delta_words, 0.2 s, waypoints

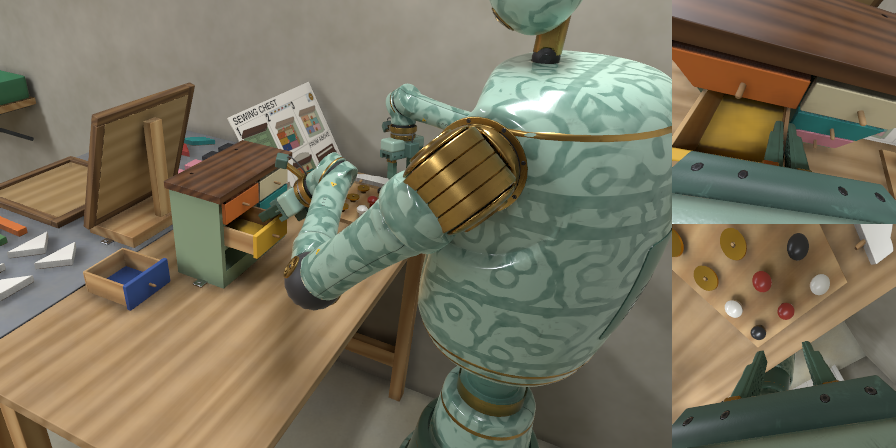R 200 598 1293, 5 99 -13, 81 3 59, 50. L -123 578 1051, -69 64 34, 44 0 90, 4. Base. Camera 716, 2 49 87, 100 -5 0

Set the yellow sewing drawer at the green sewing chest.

R right 0 L left 8 away 3 tipaway 0 close 4 B500500500
